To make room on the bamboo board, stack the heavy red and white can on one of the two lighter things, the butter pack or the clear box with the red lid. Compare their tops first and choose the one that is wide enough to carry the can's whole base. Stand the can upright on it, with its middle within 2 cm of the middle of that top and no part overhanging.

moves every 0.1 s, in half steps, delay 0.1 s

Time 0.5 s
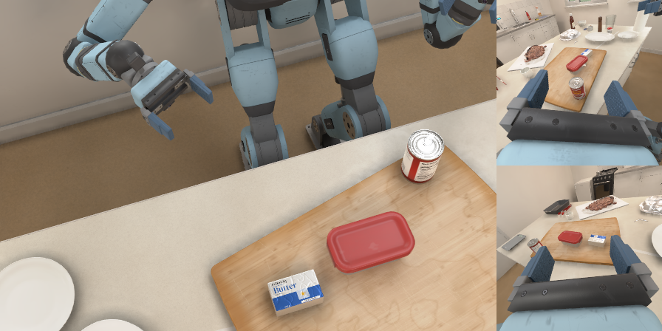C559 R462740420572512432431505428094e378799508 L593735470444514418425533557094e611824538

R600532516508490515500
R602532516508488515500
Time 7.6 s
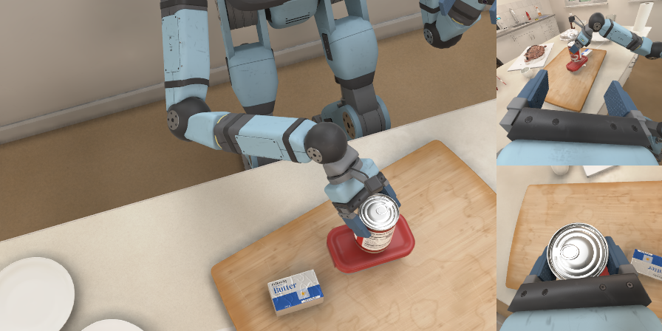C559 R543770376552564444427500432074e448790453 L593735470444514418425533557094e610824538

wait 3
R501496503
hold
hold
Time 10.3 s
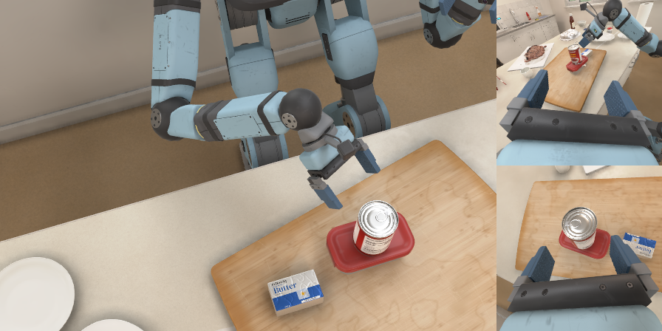C559 R530756391553564444427500432094e437790453 L593735470444514418425533557094e610824538

R470448532
R484470516
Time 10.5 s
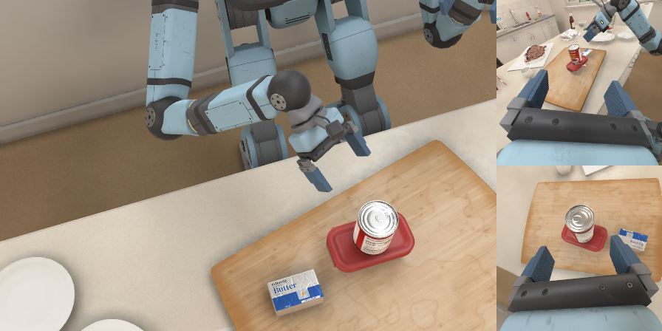C559 R527751395553564444427500432094e435788452 L593735470444514418425533557094e610824538

R496490505
hold
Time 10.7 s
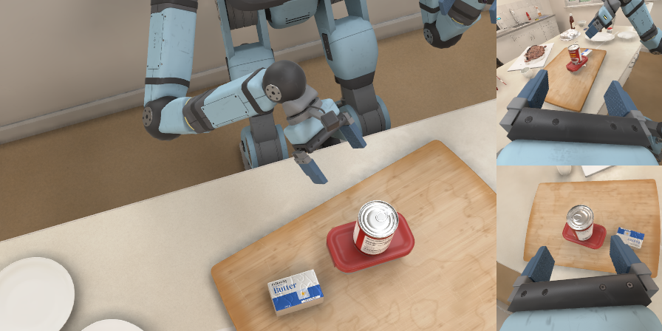C559 R526749395552564444427500432094e435788452 L593735470444514418425533557094e610824538

hold
hold
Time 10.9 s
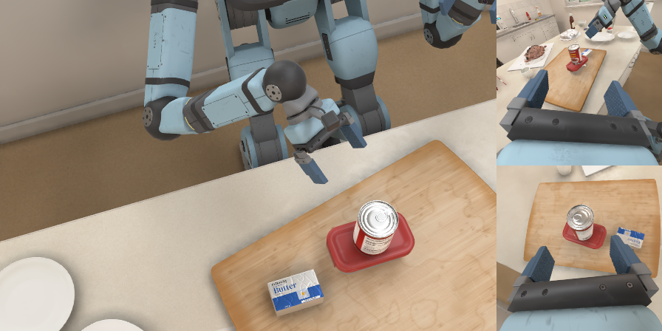C559 R526749395552564444427500432094e435788452 L593735470444514418425533557094e610824538

hold
hold
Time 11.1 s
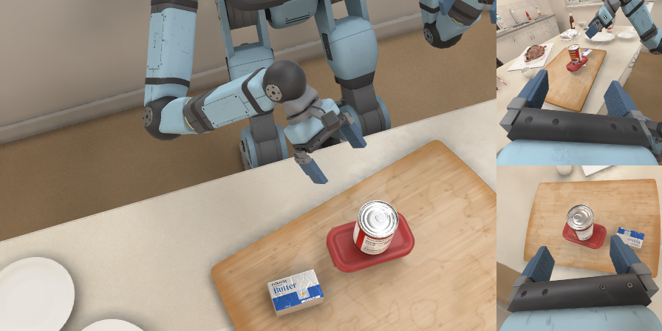C559 R526749395552564444427500432094e435788452 L593735470444514418425533557094e610824538

hold
hold
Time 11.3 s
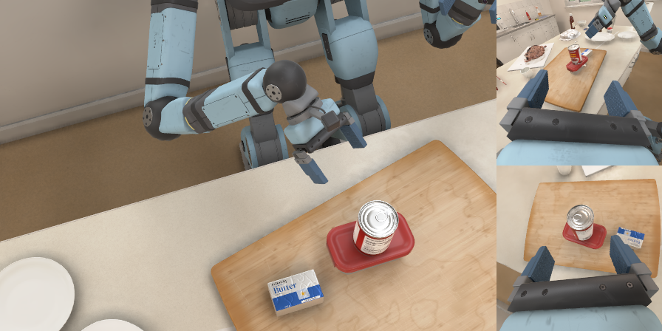C559 R526749395552564444427500432094e435788452 L593735470444514418425533557094e610824538

hold
hold
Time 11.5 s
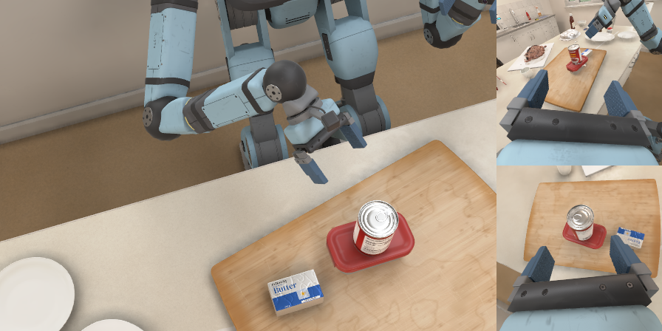C559 R526749395552564444427500432094e435788452 L593735470444514418425533557094e610824538

done
